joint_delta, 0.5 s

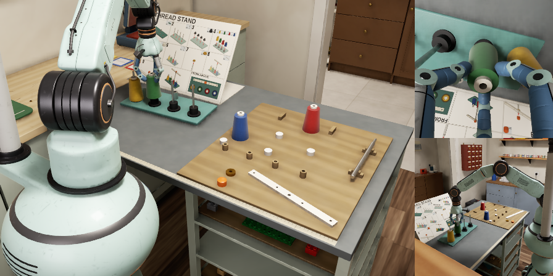R joints -30 49 72 -3 55 -47, 538 310 126, 1 0 -100, 20 98 0, 35, tips 0 -26 146, 21 12 146, -23 14 146. Torso joints 317. Base. Camera -457 -629 707, 69 49 -53, 57 -82 -2

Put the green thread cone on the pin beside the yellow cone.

R501502505500492500485t500516493i481488490m518489491
